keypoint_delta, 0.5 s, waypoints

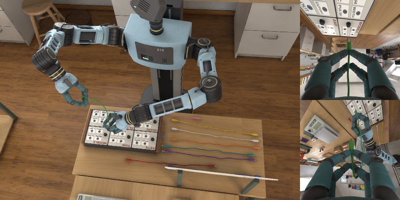R -341 954 527, 49 75 -44, 67 -1 74, 2, tips 19 -5 131, 19 13 131, -19 5 130, -19 -6 130. L -288 1190 528, -81 58 4, -4 2 -100, 1, tips 19 6 131, 19 -11 131, -19 -6 130, -19 5 130. Base. Camera 1383, -7 87 48, 100 8 0

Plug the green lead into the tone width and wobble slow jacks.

R452707504459501475460501460t500509496i500486494m500489494r500511494 L458522510569548430553548418t500491496i500515493m500511495r500489494
